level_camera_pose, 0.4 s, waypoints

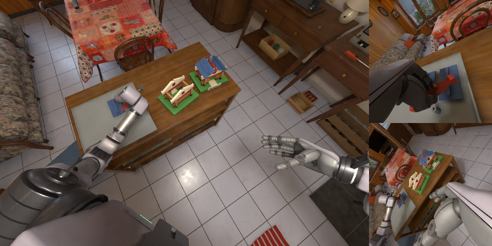R 270 410 65, -94 33 -3, 18 59 79, 96, tips 15 -12 123, 26 105 124, 5 106 125, -16 106 122, -40 102 103. L -346 717 425, -7 100 3, 83 7 -56, 8, tips 15 -34 124, 21 -58 125, 5 -57 125, -12 -42 56, -28 -39 51. Base. Head 30 69. Camera 838, 0 93 36, 100 0 0
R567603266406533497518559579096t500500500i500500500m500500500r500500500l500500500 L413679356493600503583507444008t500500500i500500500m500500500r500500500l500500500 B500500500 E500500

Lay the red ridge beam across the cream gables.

L437673364498600507533507406000t503474489i499514494m500513494r500501500
